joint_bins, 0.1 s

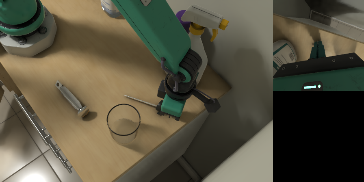R joints -20 39 97 43 -10, 470 172 22, 3 1 -100, 50 -86 1, 3. Camera 641 -111 743, -34 30 -89, 62 78 3

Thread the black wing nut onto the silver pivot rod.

128 128 128 128 128 0
